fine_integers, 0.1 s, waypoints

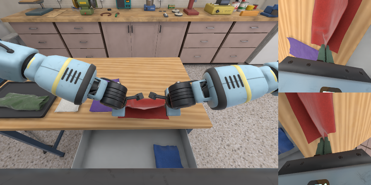R 472 -140 913, 44 -4 -90, 90 0 44, 2. L 471 82 910, 42 2 -91, -91 2 -42, 2. Base. Head 0 49. Camera 169 0 1357, 66 0 -75, 0 -100 0
47238,-13971,91350,19670,19395,4138,195,47097,8224,90957,-19552,19837,-4128,197,0,0,0,-12,8491

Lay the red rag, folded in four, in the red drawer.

46636,-13952,90515,19531,19273,4332,31,46473,8273,90035,-19443,19710,-4304,0,2,-15,0,-5,8487
